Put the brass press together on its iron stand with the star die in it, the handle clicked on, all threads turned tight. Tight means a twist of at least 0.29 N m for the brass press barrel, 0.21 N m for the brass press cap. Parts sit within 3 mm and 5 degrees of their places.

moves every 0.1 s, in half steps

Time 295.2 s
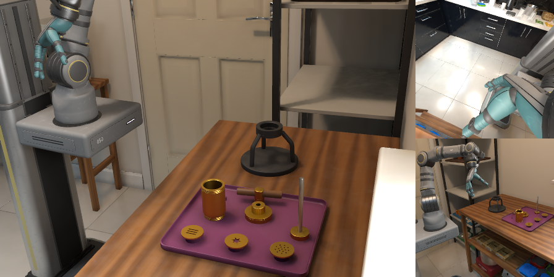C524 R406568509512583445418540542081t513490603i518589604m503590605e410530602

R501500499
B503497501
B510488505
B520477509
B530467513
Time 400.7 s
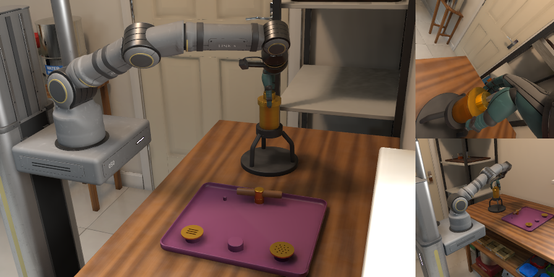C524 R534608549500600500509500600068t513499605i518579605m503580606e457562524

hold
hold
Rt500503500i500497500m500497500
Rt500505500i500495500m500496500
R499500499500502500500m500496500
R500500500500506500500t500504500i500495500m500496500
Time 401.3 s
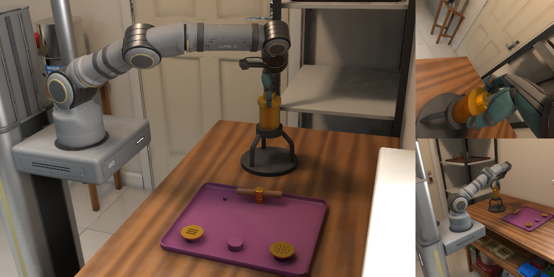C524 R534608549500600500507500600061t513503605i518576605m503576606e457562524

R499498499500516500500t499500500i500501500m500495500
R499498499500534500500t500503500i500498500m500499499
R499498499500568500500t501511500i500494500m500498499
R499498499500604500500t502519499i500489500m500496499
R499498499500628500500t502519499i500489500m500495500
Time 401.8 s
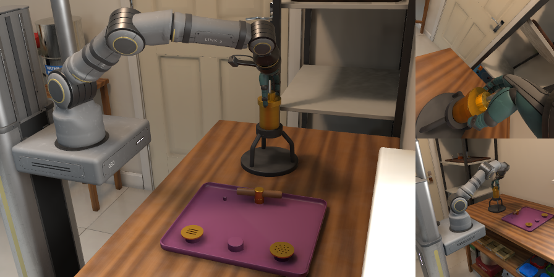C524 R534608549500600499547501588058t512504604i518574605m503575605e449553521

R497500500500640500500t502520499i499487500m500493500
R499502499500642500500
R499502499499640499500t503519499
R499500499500634497500t504519499
R499498499500630497500
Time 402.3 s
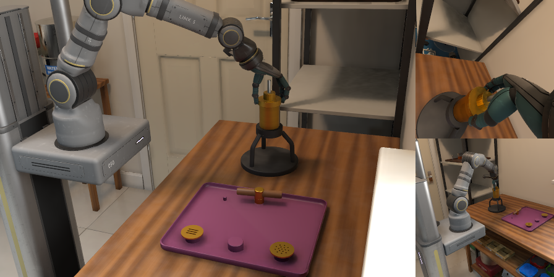C524 R534608549498600500599502511057t512505605i518575605m503575605e436535538

R500498500500630497500
R501498499499636499500
R501498499497640497500
R501498499496644499500
R501498499494646500500
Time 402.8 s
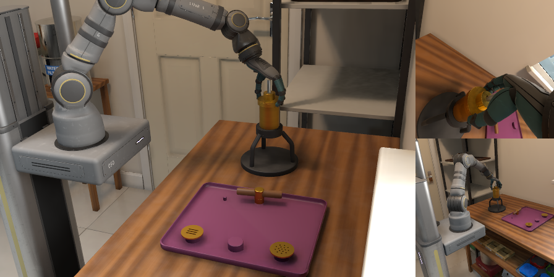C524 R534608549499600502566502425057t514505605i518575605m503575605e439537557

R501498499494646500500
R501498499494634500500
R500498500496616501500
R500498500499582501500
R497498500499548501500
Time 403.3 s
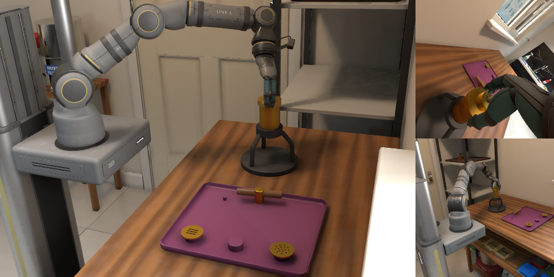C524 R535608549500600501490501400057t512504605i518574606m503574606e456556564

hold
hold
hold
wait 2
Ri499488499m501495499
R499498499500498500500t501509500i500494500m500498500
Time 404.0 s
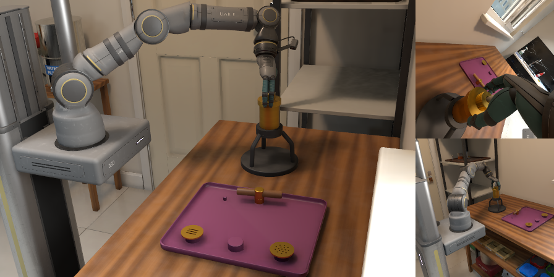C524 R535608549500600500485500401057t513504605i518574605m503574606e458559564

R499498499500496500500t500499500i500500501m499500500
R499498499500490500500i500501500m500501500
R500498500500476500500t500498500i500501500m500502500
R501498499500442500500t500498500i500502500m500502500
R500498500500406500500t500497500i500503500m500503500
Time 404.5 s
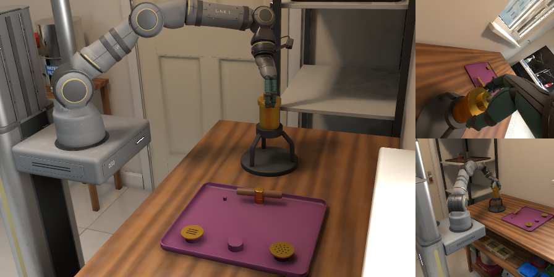C524 R535608549500600500504500400063t513501605i518577606m502577606e455555565

R499498499500378500500m500503500
R496500501500366500500m501503500
R496500501501362499500
R496500501501362499500t499500500
R497500500501364499500
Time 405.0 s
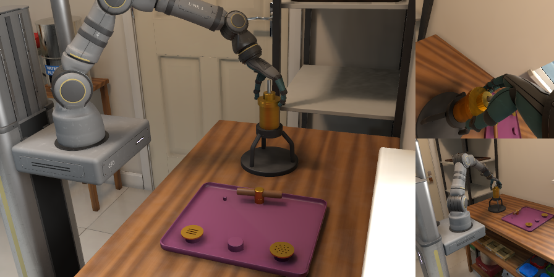C524 R534608550498600500583502444067t513499605i518579606m503580606e439537557

R497500500501368499500
R499498496501372499500
R500498494500374497500
R503496494503372497500e518528380
R503494497503368497500
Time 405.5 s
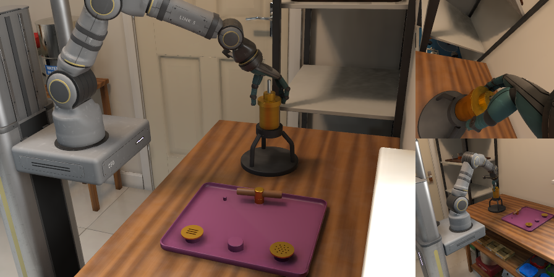C524 R534609550498600498595503532068t513499605i518579606m503580606e436535538

R503490497506364497500
R501490496507362499500
R503492494508360500500
R501496493506360500500
R499500493504388501500
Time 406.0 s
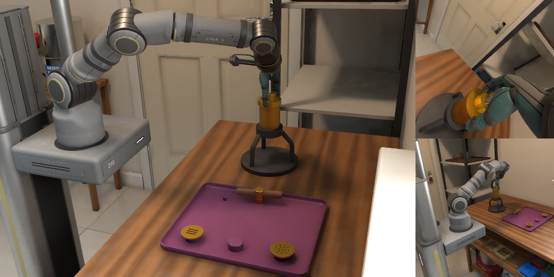C524 R535607550500600499527501596068t513499605i518579606m503580606e450553522

R497504494503432500500
R496504496501470501500
hold
hold
hold
Rt500502500i500498500m500497500
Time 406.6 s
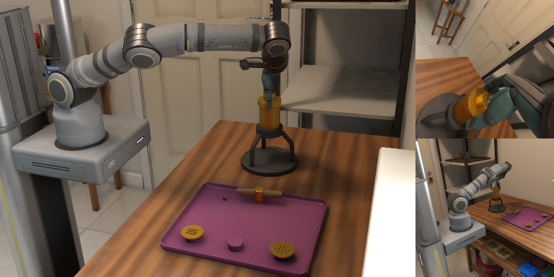C524 R534608549500600500507500600068t512499605i518579606m503580606e457562524

R499498499500502500500t500504500i500496500m500496500
hold
R499498499500506500500t500504500i500496500m500496500
R500498500500516500500t500499500i500496500m500495500
R501498499500534500500i500501500
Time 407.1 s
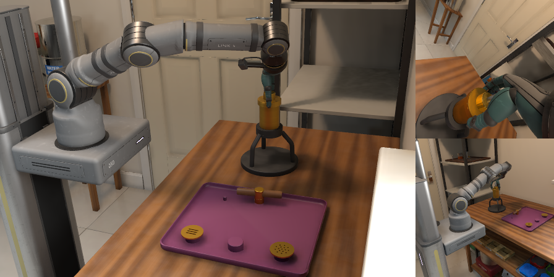C524 R534608549500600500512500599061t512502605i518575606m503575606e456561524

R501498499500568500500t501506500i500498500m500499499
R499500499500604500500t501515500i500494500m500499499
R499500499500628500500t502521499i499489500m500497499
R497500500499640499500t502519499m500496500
R499502501499642499500t503519499i499488500m500494500
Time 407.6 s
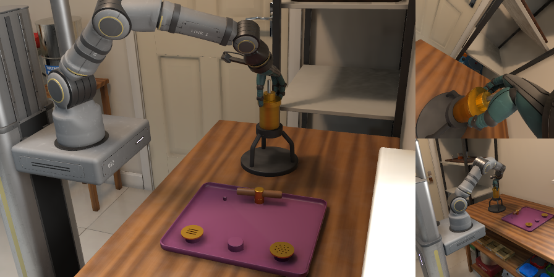C524 R534608549499600499570502571058t511504605i518575605m503575605e443544525

R500502500499640499500
R500500500500636497500
R500498500500630497500t504518499
R500498500500630497500
R501498499500636497500
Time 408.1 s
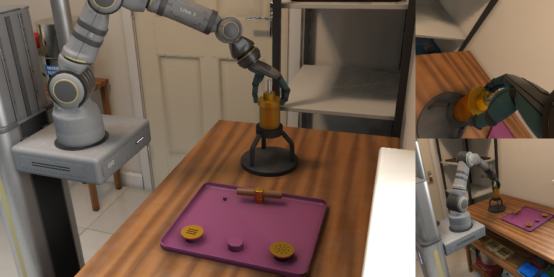C524 R534608549498600501599502484057t512505605i517575605m503575605e435534547

R501498499497642497500
R501498499496644499500
R501498499496646499500
R501498499496646499500
R501498499494634500500
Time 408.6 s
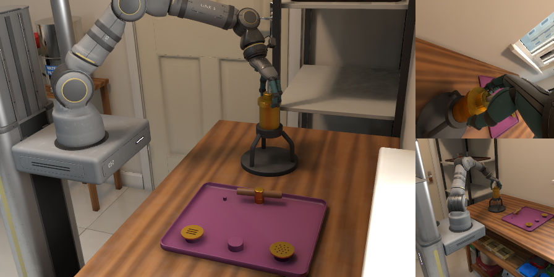C524 R535608549500600501530501405057t513504605i517574606m503573605e446543562

R500498500496616501500
R500498500497582500500
R499498499499548501500
hold
hold
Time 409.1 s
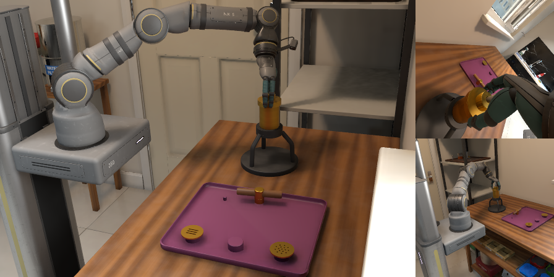C524 R535608549500600500485500401057t512504605i517574606m503574606e458559565

hold
R500498500500500500500
Rt501514500i500492500m500497500
R500498500500498500500t500504500i500498500m500499500
R500498500500496500500t500499500i500501500m500501500
R499498499500488500500t500499500i500501500m500501500
R499498499500472500500t500498500i500502500m500502500
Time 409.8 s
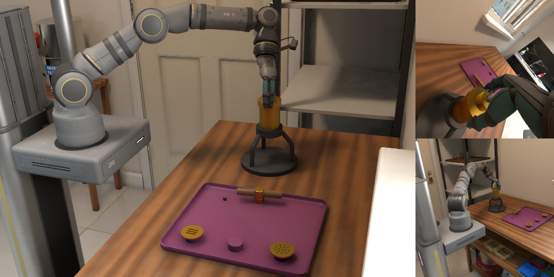C524 R535608549500600500487500401061t512502604i517576606m503575606e458558565

R499498499500438500500t500498500i500502500m500503500
R499498499500402500500t500497500i500503500m500503500
R497498500500376500500i500501500m500503500
R496500501500366500500i500501500
R496500501500362500500t501500500i500501500
